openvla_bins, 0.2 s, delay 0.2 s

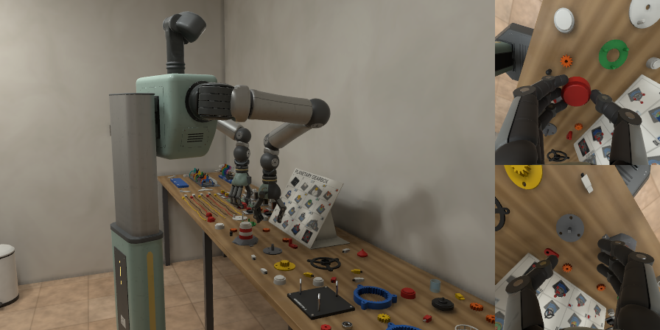R 90 216 1669, 1 99 15, -95 -4 32, 63, tips 0 -41 145, 23 39 146, 0 40 147, -23 39 147. L -24 177 1905, 1 99 15, 68 -11 72, 42, tips 0 28 145, 23 -23 146, 0 -32 147, -23 -23 145. Base. Camera 602, -1 -99 -15

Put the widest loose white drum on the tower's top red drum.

156 134 101 129 142 131 127 128 128 128 128 128 128 128 128 128 128 128 128 133 131 99 128 128 128 55 128 128 128 128 128 128 128 128 128 128 128 128 128 128 128
